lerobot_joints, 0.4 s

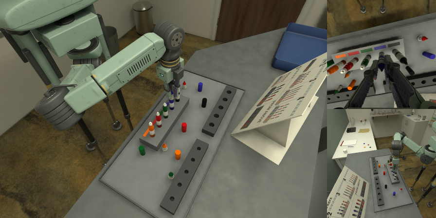R joints 45 108 -65 119 -61 101 -99, 571 123 141, -1 1 -100, 0 100 1, 14. Torso joints 574. Base. Camera 934 -261 707, -46 42 -78, 73 69 -5
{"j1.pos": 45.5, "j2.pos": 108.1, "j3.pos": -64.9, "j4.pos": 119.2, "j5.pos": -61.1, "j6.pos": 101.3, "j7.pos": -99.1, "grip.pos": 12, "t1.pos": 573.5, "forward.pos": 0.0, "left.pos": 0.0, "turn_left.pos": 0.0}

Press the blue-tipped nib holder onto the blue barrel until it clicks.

{"j1.pos": 45.5, "j2.pos": 107.0, "j3.pos": -66.7, "j4.pos": 120.5, "j5.pos": -62.6, "j6.pos": 100.1, "j7.pos": -98.9, "grip.pos": 5, "t1.pos": 573.0, "forward.pos": -0.2, "left.pos": -0.1, "turn_left.pos": 0.0}
